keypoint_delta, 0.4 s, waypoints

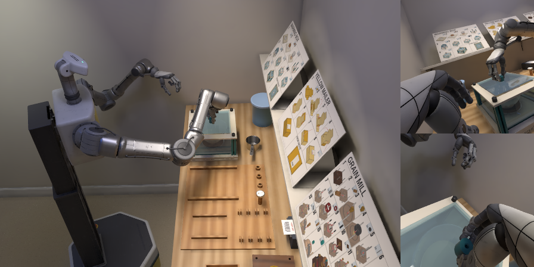R -12 1243 1654, -3 100 5, -24 -5 97, 21, tips 15 30 134, 26 68 136, 7 67 135, -11 47 60. L -231 1196 1881, 37 83 -42, -89 44 9, 40, tips 14 -23 134, 26 -79 135, 7 -79 135, -11 -43 71. Base. Camera 1432, -4 63 78, 100 6 0

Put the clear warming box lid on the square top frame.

R500508500497499513504501485t502517495i498490497m500492497r500500500 L500500500496502500504498500t500499500m500500500r500500500 B500500500
